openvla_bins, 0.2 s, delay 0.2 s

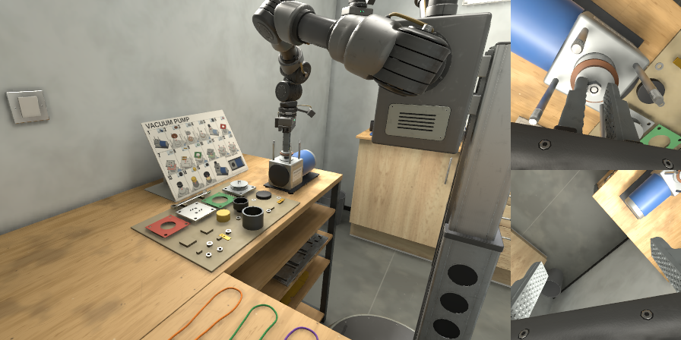R 376 -482 1080, 0 94 34, -91 13 -39, 110. L 119 -85 1077, 0 94 34, -27 33 -90, 19. Base. Camera 444, 0 -94 -34

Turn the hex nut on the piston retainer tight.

128 128 128 128 128 128 255 128 128 128 128 47 99 45 128 128 128
